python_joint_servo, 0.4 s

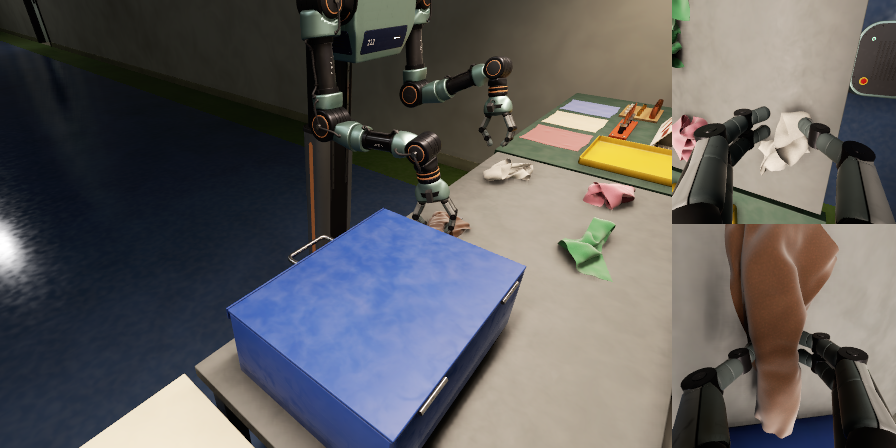R joints 5 4 92 10 -80 -21, 513 -234 864, 28 11 -95, 89 34 30, 38, tips 0 -35 145, 12 20 147, -12 20 147. L joints 3 -1 116 8 -104 3, 471 204 982, 26 -14 -96, -97 -2 -26, 30, tips 0 24 145, 12 -23 146, -12 -23 146. Torso joints 849. Base. Camera 906 -1114 1458, -56 63 -54, 75 66 0
right.servo_j([0.085, 0.063, 1.602, 0.171, -1.395, -0.369])
right.gripper.move(0.038)
right.move_thumb(0.000, -0.035, 0.145)
right.move_index(0.012, 0.020, 0.147)
right.move_middle(-0.012, 0.020, 0.147)
left.servo_j([0.056, -0.009, 2.024, 0.131, -1.812, 0.054])
left.gripper.move(0.030)
left.move_thumb(0.000, 0.024, 0.145)
left.move_index(0.012, -0.023, 0.146)
left.move_middle(-0.012, -0.023, 0.146)
torso.move(0.849)
base.move(0.000, 0.000, 0.000)

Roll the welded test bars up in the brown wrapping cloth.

right.servo_j([0.126, -0.008, 1.561, 0.101, -1.395, -0.371])
right.gripper.move(0.023)
right.move_thumb(0.000, -0.002, 0.133)
right.move_index(0.012, -0.007, 0.135)
right.move_middle(-0.012, -0.007, 0.135)
left.servo_j([0.054, -0.008, 2.026, 0.132, -1.812, 0.055])
base.move(-0.013, -0.022, 0.000)
